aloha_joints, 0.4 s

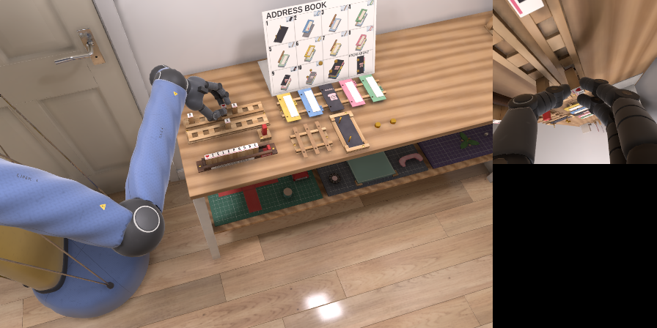R joints 49 17 -84 97 -39 -73 57, 751 141 68, 64 8 -76, 26 91 32, 10, tips 0 -17 176, 15 16 178, -15 15 177. Torso joints 907. Base. Camera 667 -684 1067, 10 50 -86, 98 -22 -2
[0.854, 0.303, -1.458, 1.699, -0.685, -1.266, 0.987, 0.07, 0.000, -0.017, 0.176, 0.015, 0.016, 0.178, -0.015, 0.015, 0.177, 0.907, 0.000, 0.000, 0.000]

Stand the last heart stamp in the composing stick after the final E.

[0.819, 0.361, -1.298, 1.763, -0.844, -1.260, 0.998, 0.00, 0.000, -0.010, 0.173, 0.015, 0.008, 0.175, -0.015, 0.011, 0.176, 0.907, 0.000, 0.000, 0.000]
